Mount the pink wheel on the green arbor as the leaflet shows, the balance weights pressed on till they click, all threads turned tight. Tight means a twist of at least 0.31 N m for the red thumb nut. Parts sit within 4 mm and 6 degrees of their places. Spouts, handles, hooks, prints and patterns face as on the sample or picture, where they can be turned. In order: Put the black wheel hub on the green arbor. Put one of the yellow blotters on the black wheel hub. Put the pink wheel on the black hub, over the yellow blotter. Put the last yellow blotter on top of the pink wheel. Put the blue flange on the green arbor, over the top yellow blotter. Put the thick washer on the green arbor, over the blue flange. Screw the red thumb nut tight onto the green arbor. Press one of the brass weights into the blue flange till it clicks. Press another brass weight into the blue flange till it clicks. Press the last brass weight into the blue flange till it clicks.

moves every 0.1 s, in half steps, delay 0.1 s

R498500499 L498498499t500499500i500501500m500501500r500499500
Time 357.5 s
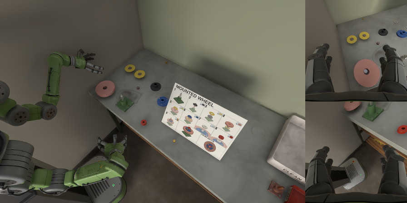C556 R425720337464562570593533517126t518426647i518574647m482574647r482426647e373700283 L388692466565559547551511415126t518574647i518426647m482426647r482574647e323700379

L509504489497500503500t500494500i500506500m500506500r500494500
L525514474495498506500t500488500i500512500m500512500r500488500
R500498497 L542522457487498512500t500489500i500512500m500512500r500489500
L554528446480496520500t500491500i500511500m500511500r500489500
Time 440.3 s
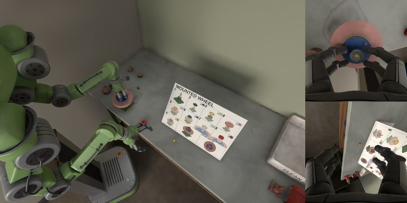C556 R472712336553583518535459584090t519447646i518553646m482553647r482447647e382685279 L427726422500600500549500413037t519526630i518474631m482474631r482526631e360672384

R526484490479476493500 L532466462e516492509
R522484490476476494500 L551486444e526504511
R521484492476474494500 L563506429
R518488493478474495500 L568524423
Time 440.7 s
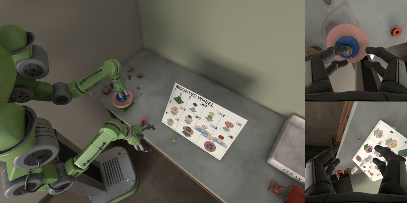C556 R478708334554583515517471594090t519447646i518553646m482553647r482447647e385685284 L434719414500600501549500413039t519527630i518472631m482472631r482528631e363670386

R518488493478476495500 L568534423
R519486491478476495500 L566542424
R520486489478474495500 L562546427
R522484490478474495500 L558552431
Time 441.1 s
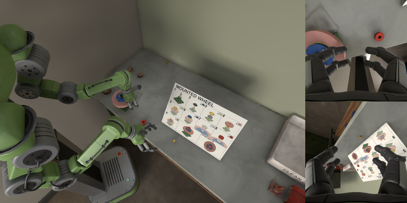C556 R482706332554583512498487599090t519447646i518553646m482553647r482447647e388684287 L448725398499600501549501413039t519527630i518472631m482472631r482528631e373671387

R524480491480476496500 L554556436
R522482490484480497500 L544558449
R517488492488486497500 L534558462
R509492495494494498500 L518552478e518522495
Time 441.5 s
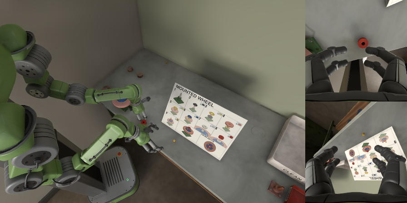C556 R487703330554583509480502598090t519447646i518553646m482553647r482447647e392683290 L460737384499600501549501413040t519527630i518472631m482472631r482528631e383674385

L509544489
L502534496
L498522499
L498512499
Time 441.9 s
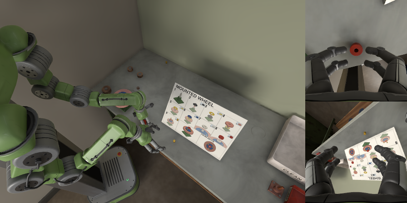C556 R489702329555583509477505597090t519447646i518553646m482553647r482447647e393684291 L463747381499600500549501413040t519527630i518472631m482472631r482528631e387677385

hold
hold
L497498501
hold
hold
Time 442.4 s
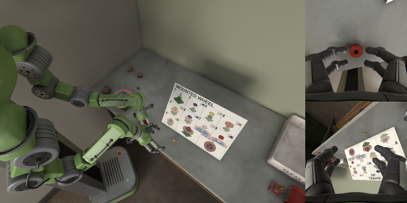C556 R489702329555583509477505597090t519447646i518553646m482553647r482447647e393684291 L463748381500600500549500413040t519527630i518472631m482472631r482528631e387678385

R496498500
L497498501
R497500501
R497500501
hold
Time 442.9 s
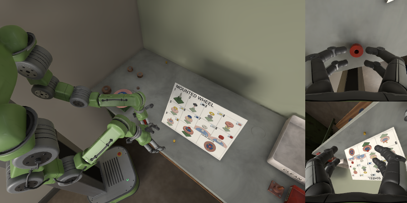C556 R488702330555583509477505597090t519447646i518553646m482553647r482447647e393684291 L463748381500600500549500413040t519527630i518472631m482472631r482528631e386678385

hold
Re496488498 L498510499e503492499
L498520499e504496500
L500526500
L498528499
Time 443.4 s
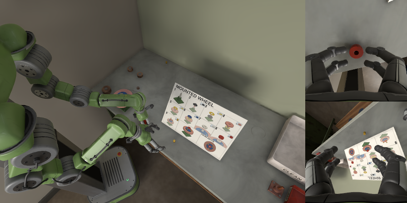C556 R488702330555583509477504597090t519447646i518553646m482553647r482447647e393682290 L463750381500600500549500413040t519527630i518472631m482472631r482528631e387677385

L500520500
L497514501
L496506500
hold
